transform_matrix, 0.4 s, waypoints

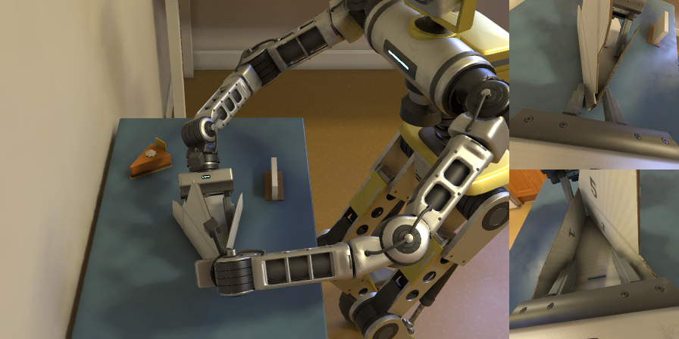R 521 11 777, 17 77 -62, 98 -21 0, 62. L 545 124 788, -14 -73 -67, -98 19 0, 31. Base. Camera 870 1052 1835, -30 -71 -63, -92 39 0
right matrix: 0.129 0.977 0.167 0.521 0.606 -0.211 0.767 0.011 0.785 0.002 -0.620 0.777; gripper: 0.062
left matrix: -0.127 -0.982 -0.142 0.545 -0.653 0.190 -0.733 0.124 0.747 0.000 -0.665 0.788; gripper: 0.031
base: 0.000 0.000 0.000

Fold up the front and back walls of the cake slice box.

right matrix: 0.154 0.977 0.150 0.511 0.695 -0.215 0.687 -0.014 0.703 -0.002 -0.711 0.822; gripper: 0.046
left matrix: -0.123 -0.982 -0.144 0.546 -0.657 0.189 -0.730 0.124 0.744 0.005 -0.668 0.785; gripper: 0.028
